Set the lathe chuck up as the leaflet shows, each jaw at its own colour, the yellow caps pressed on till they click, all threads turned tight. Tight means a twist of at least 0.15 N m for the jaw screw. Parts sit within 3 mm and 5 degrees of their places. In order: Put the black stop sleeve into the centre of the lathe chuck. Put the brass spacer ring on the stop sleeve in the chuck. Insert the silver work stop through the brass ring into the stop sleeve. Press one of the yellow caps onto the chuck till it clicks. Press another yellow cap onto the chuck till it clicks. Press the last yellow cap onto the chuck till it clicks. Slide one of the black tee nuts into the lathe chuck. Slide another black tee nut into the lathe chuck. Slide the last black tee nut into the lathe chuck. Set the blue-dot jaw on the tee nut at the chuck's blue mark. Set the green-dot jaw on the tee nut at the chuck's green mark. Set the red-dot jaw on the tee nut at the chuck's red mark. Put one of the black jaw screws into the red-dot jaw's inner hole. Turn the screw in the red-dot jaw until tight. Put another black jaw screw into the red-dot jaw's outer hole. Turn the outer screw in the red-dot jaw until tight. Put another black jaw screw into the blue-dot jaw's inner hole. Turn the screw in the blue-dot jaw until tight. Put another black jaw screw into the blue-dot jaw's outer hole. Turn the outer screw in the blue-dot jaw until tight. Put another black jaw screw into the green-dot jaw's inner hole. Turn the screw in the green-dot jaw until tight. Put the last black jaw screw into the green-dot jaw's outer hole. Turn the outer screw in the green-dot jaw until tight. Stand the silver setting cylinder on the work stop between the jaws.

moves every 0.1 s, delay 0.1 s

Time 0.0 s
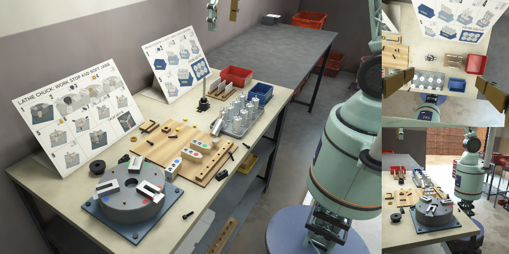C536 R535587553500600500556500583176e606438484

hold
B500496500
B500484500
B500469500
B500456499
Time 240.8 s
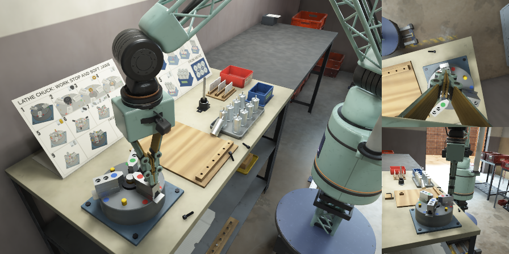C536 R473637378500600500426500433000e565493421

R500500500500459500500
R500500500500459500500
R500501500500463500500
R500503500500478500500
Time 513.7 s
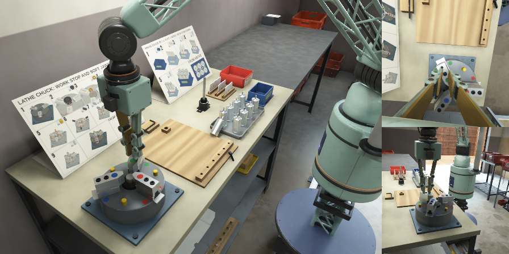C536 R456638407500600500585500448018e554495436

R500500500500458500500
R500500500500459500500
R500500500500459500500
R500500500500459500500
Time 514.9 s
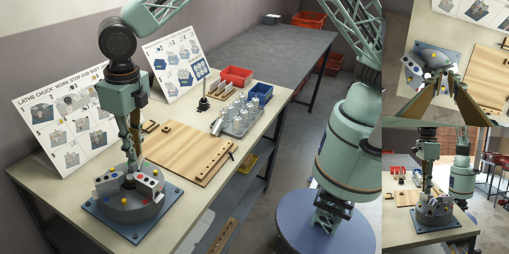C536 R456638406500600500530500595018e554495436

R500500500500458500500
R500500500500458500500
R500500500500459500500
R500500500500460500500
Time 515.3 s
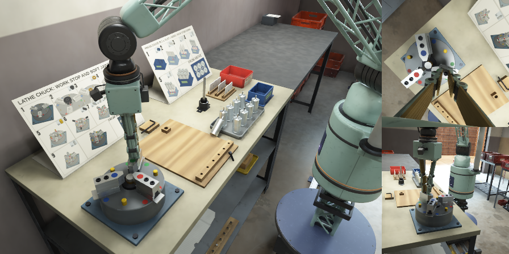C536 R456638406500600500470500595018e554495436

R500500500500459500500
R500500500500459500500
R500500500500459500500
R500500500500459500500
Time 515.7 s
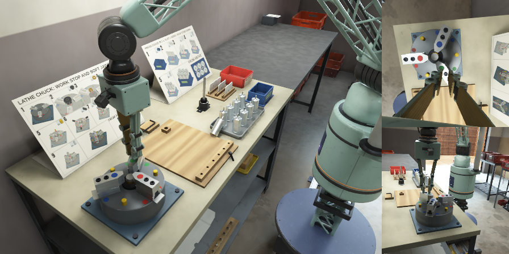C536 R456638406500600500421500562018e554495436

R500500500500459500500
R500500500500459500500
R500500500500459500500
R500499500500459500500
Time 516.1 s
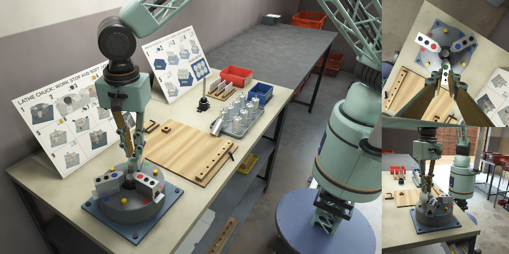C536 R456638406500600500400500506018e554495436

R500500500500459500500
R500500500500459500500
R500500500500459500500
R500500500499459500500
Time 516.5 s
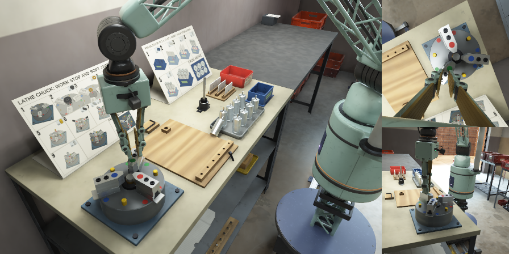C536 R456638406500600500415500448018e554495436

R500500500499459500500
R500500501500459500500
R500500500500463501500
R500502500500478500500
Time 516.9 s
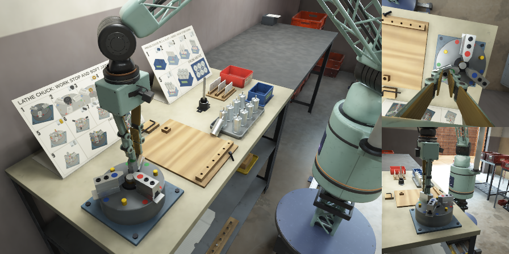C536 R456638407500600500459500409018e554495436

R500503500500492500500
hold
hold
hold
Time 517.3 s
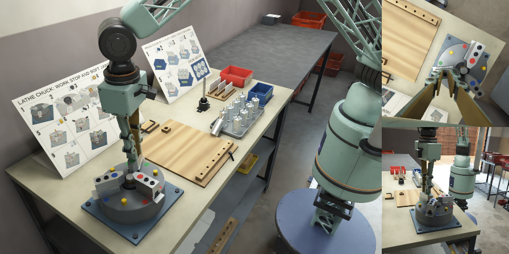C536 R456639407500600500471500404018e554495436

R499501500500501500491
R499501500500501500491
R500501500500500500491
R500501500500500500492
R500501500500500500494
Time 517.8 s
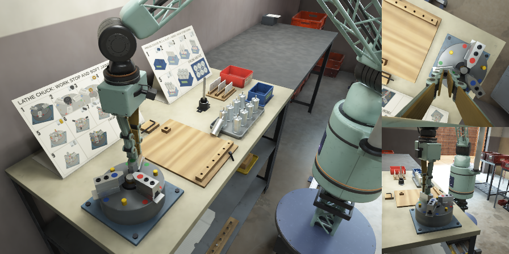C536 R456639407500600500471500404012e554495436

R500500500500500500494
R500500500500500500494
hold
R500500499500504500500
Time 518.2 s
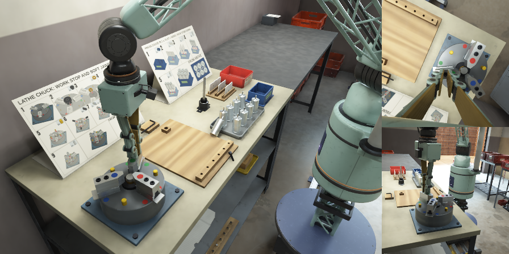C536 R456639407500600500471500404011e554495436

R500500499500519500500
R500500499500534500500
R500500500500542500500
R499501500500543500500
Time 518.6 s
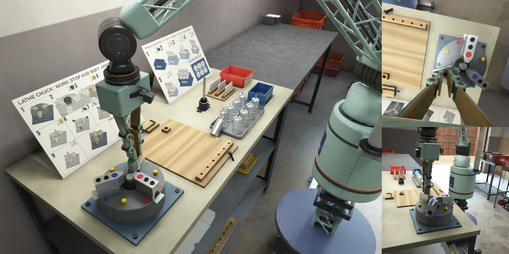C536 R456639407500600500436500423012e554495436

R500501500500542500500
R500500500500541500500
R500500500500541500500
R500500500500541500500
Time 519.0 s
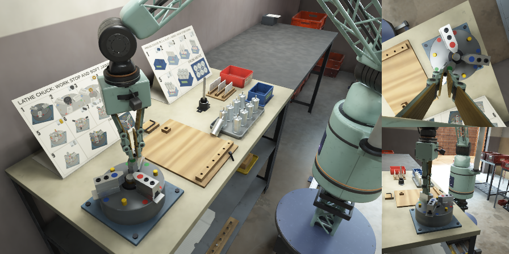C536 R456639406500600500404500473011e554495436

R500500500500542500500
R500500500500542500500
R500501500500542500500
R501501500500542500500
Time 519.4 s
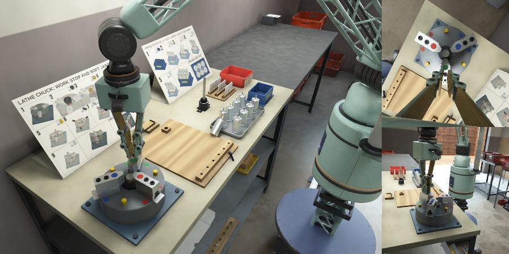C536 R456639407500600500406500533012e554495436

R501500500500542500500
R501500500500541500500
R501500500500541499500
R501500500500542499500
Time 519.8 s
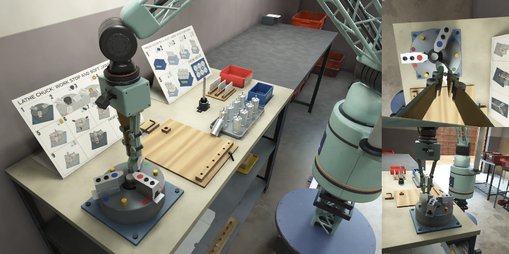C536 R456639407500600500441500581012e554495436

R500501499499543500500
R500501499500543500500
R500501499500542500500
R500500499500541500500
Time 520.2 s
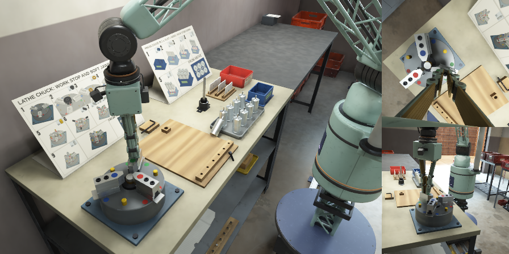C536 R456639407500600500500500600011e554495436

R500500499499541500500
R500500499499532500500
R500500499499517500500
R500500499500505500500
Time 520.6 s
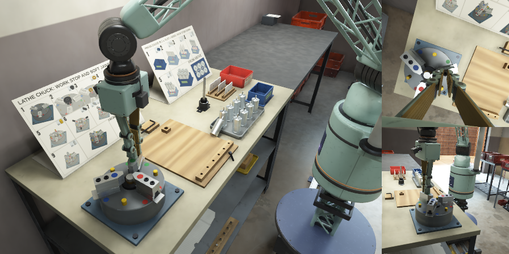C536 R456639407500600500542500591011e554495436

hold
hold
R500500499500517500500
R500500499500534500500
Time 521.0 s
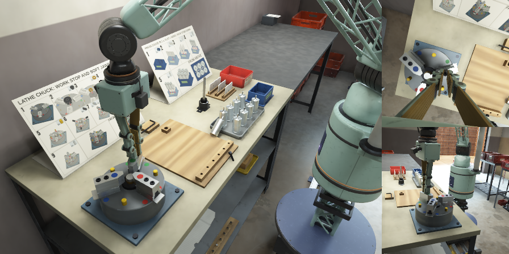C536 R456639407500600500550500587012e554495436

R500501500500542500500
R499501500499543500500
R500501500499543500500
R500500500500542500500
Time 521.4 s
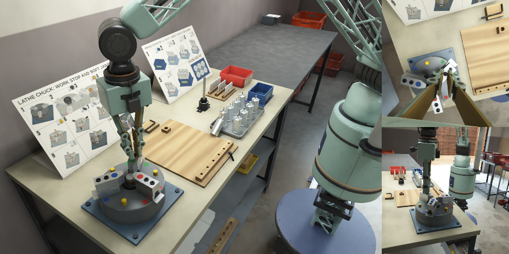C536 R456639407500600500591500541011e554495436

R500500500500541500500
R500500500500543500500
R500500500500543500500
R501501500500543500500
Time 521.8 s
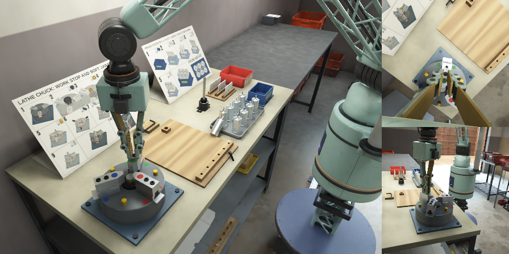C536 R456639406500600500598500482012e554495436

R501501500500543500500
R501500500500542500500
R501500500500542499500
R501500500500542499500
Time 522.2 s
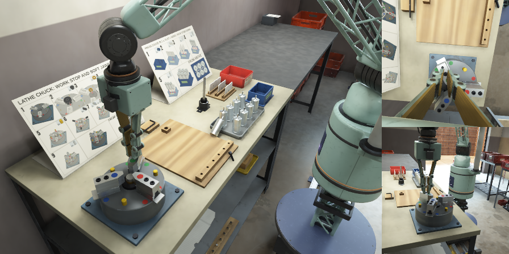C536 R456639407500600500570500428011e554495436

R501501500500532500500
R500501499500515500500
hold
hold
